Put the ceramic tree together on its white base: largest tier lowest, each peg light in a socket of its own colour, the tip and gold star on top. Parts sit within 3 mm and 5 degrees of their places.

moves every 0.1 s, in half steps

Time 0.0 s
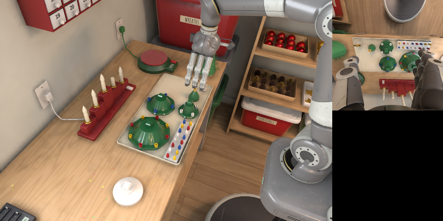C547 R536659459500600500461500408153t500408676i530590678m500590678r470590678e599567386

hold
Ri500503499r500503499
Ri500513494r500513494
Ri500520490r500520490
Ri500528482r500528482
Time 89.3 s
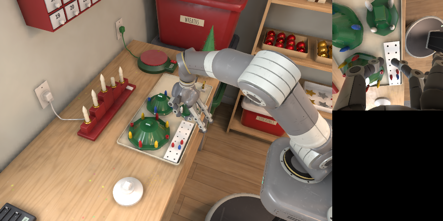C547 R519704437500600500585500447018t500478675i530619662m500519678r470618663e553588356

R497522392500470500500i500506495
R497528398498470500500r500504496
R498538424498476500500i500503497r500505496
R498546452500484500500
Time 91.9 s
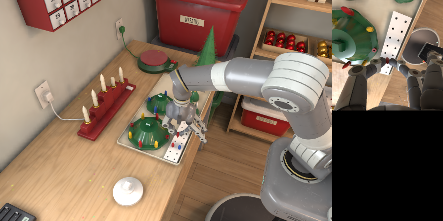C547 R511705416500600500600500491007t500484675i530608670m500513677r470609669e561583347

R416456536498446500500i500495503r500492505
R412464538500446500500i500494504r500492505
R412468536500446500500i500493504r500493504
R410472536500448502500i500496502r500496502
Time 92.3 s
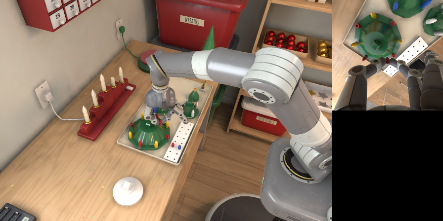C547 R492697424501600500595499533007t500484675i530602674m500513677r470600674e554587357

R410474540500448502500
R410476538500446502500i500498500r500498501
R408488539500446502500
R412508536500446502500i500496502r500498501
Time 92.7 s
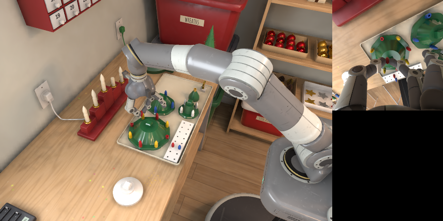C547 R472693433501600500574499568007t500484675i530599674m500513677r470598675e545595369

R427542532498448502500i500496502
R449566523498450502500
R473566511500462502500
R490548502500474504500
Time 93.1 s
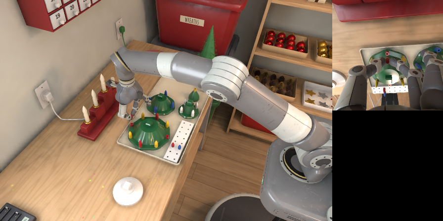C547 R462705437501600500547500588007t500484675i530595676m500513677r470597676e536607379

R500524498500486504500
R502506500
R500500500
hold
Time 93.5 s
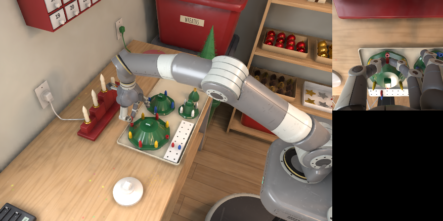C547 R462707437500600500544500590007t500484675i530595676m500513677r470597676e536607379

R500502500
R500510500
R500518500
R500520500
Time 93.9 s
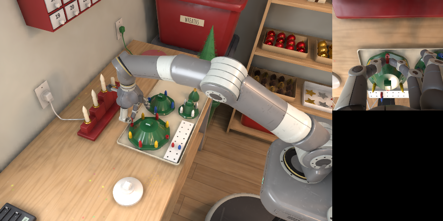C547 R462709437500600500544500590007t500484675i530595676m500513677r470597676e536608379

R500518502
hold
R500504500
hold
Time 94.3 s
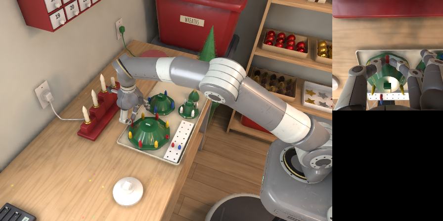C547 R462712437500600500544500590007t500484675i530595676m500513677r470597676e535609379

hold
R500508500
R500514500
hold
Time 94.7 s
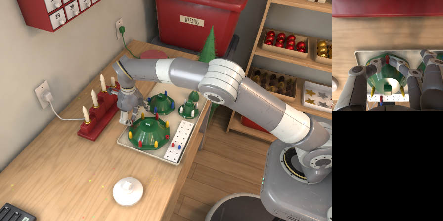C547 R462714437500600500544500590007t500484675i530595676m500513677r470597676e535610380

R500502500
hold
hold
Rt500505498m500492497r500499500
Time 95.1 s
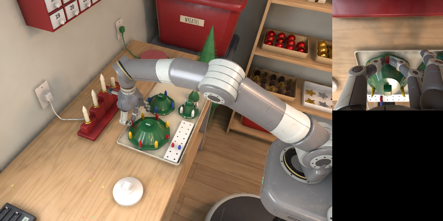C547 R462713437500600500544500590007t500484675i530595676m500513677r470597676e535610380

R500498500t500502499m500497499
Rt500499500m500501500r500501500
R500496500t500498500m500502500r500501500
R500484500t500496500m500503500
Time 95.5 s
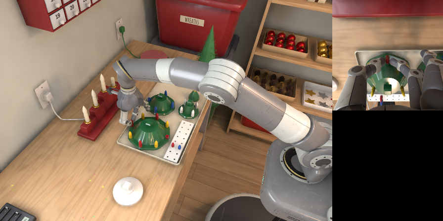C547 R462713437500600500544500590010t500482675i530595676m500516678r470598676e535610379

R502464500
R514436493i500504498m500503500r500503498
R529418485t500498500i500516491r500514492
R554432467i500517491m500502500r500520487
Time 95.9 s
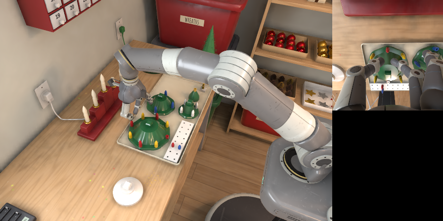C547 R467699434499600500544500590016t500479675i530604672m500518678r470605672e540602377

R578464454i500516490m500502500r500520486
R590498448i500515489r500512491
R591520445i500512490r500509493
R591532445
